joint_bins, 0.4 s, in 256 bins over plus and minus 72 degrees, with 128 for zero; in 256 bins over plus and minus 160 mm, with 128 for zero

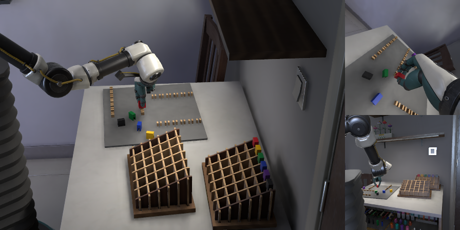R joints 36 13 62 48 -85 -70, 561 -235 79, 2 4 -100, 41 91 4, 9, tips 15 33 124, 24 57 125, 6 57 125, -9 40 58, -21 39 53. Torso joints 442. Base. Camera -372 -1645 1067, 51 68 -53, 79 -61 -1

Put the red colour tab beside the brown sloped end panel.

124 131 135 129 130 137 0 128 128 128 128 128 128 128 128 128 127 129 127 128 128 128 128 128 128 128
